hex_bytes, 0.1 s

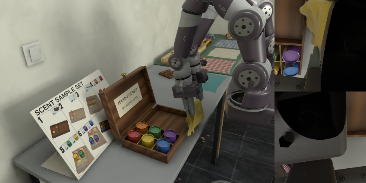R 249 492 892, 22 97 -14, -83 26 49, 3. L 190 503 797, 22 97 -12, 83 -25 -50, 7. Base. Camera 650, -3 45 89, 100 6 0

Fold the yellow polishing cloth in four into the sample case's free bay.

7FB82A7907C38117FBF0F8097D579283C7F07FCEAB800800800
